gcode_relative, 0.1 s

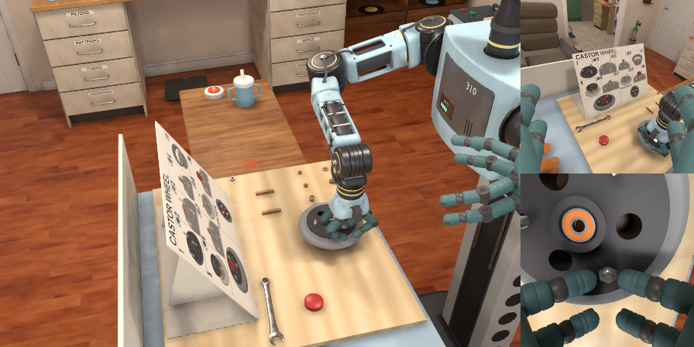R 377 53 55, 0 0 -100, -100 -5 0, 14, tips 19 -15 109, 19 15 109, -19 15 109, -19 -14 109. L 334 346 445, 78 -56 -28, -55 -83 11, 112, tips 19 66 131, 19 -66 131, -19 -66 131, -19 66 131. Base. Camera 721 883 942, -14 -78 -62, -98 21 -4

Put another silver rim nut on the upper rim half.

T1 G91 G1 X-0.2 Y0.2 Z6.5 A0.0 B0.0 C0.0 S19.9
T1 M100 (thumb) 0.0 -4.2 0.1
T1 M100 (index) 0.0 4.2 -0.1
T1 M100 (middle) 0.0 5.4 0.3
T1 M100 (ring) 0.0 -4.5 -0.3
